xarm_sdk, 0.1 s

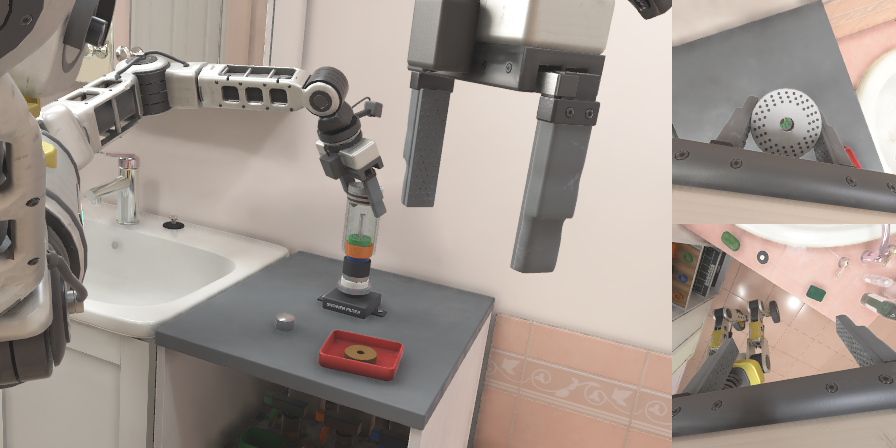R 310 -347 364, 0 0 -100, 0 -100 0, 110. L 569 330 187, 49 10 -87, 21 -98 0, 58. Base. Camera 96 -659 453, 38 89 -27, 93 -36 11
right.set_servo_cartesian([310.1, -347.3, 363.8, 180.0, 0.0, 0.0])
right.set_gripper_position(850)
left.set_servo_cartesian([568.7, 330.4, 187.2, 179.8, -29.9, 12.2])
left.set_gripper_position(445)
base.move(0.0, 0.0, 0.0)

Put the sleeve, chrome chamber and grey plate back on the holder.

right.set_servo_cartesian([310.0, -347.4, 363.6, 180.0, 0.0, 0.0])
left.set_servo_cartesian([568.6, 330.5, 164.2, 179.8, -29.9, 12.2])
left.set_gripper_position(409)
